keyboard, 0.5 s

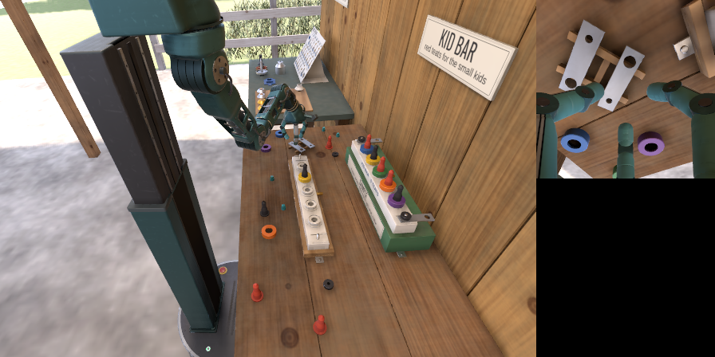R 85 680 1102, 0 100 0, -84 1 -54, 53, tips 0 -35 153, 30 17 152, -30 17 152. Base. Camera 747, -3 64 77, 100 5 0

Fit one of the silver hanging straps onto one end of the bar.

> d1 f34 s1 q2
